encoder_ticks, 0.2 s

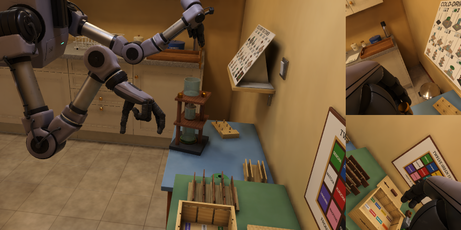R joints 12 15 138 -2 -109 -2, 430 -368 415, 6 -30 -95, 100 -4 8, 90, tips 15 -5 124, 25 99 125, 5 99 125, -11 40 66, -27 38 59. L joints 61 -8 69 -47 -109 75, 658 309 544, 28 2 -96, -4 -100 -4, 10, tips 15 -35 124, 22 -60 125, 5 -60 125, -12 -43 56, -28 -40 51. Torso joints 630. Base. Camera 495 -1116 792, 3 91 -40, 100 -1 5
2181,2224,3623,2024,809,2031,90,15,-5,124,25,99,125,5,99,125,-11,40,66,-27,38,59,2746,1955,2829,1509,812,2901,10,15,-35,124,22,-60,125,5,-60,125,-12,-43,56,-28,-40,51,630,0,0,2048

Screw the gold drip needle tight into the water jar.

2181,2223,3624,2025,811,2032,90,15,-5,125,25,99,125,5,99,125,-11,40,66,-27,38,59,2748,1955,2825,1508,812,2901,0,17,-52,118,21,-51,122,5,-51,122,-12,-43,56,-27,-40,51,630,-8,-53,2098
